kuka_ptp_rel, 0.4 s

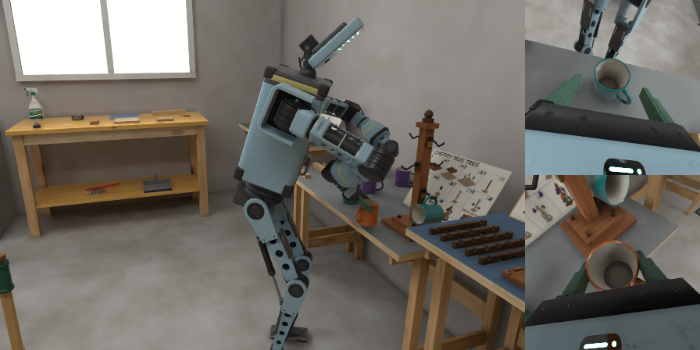R joints 84 13 -125 124 9 -105 129, 344 -59 107, 76 -3 -65, -5 -100 -1, 78. L joints 87 54 -103 91 123 -84 -124, 316 270 122, -67 -38 -64, -49 87 0, 103. Torso joints 474. Base. Camera 221 -1629 706, -19 94 -29, 98 20 0

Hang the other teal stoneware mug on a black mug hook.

R: GRIP(68.1)
L: PTP_REL {A1 -1.86, A2 0.03, A3 -0.23, A4 1.47, A5 -0.94, A6 2.64, A7 0.80}
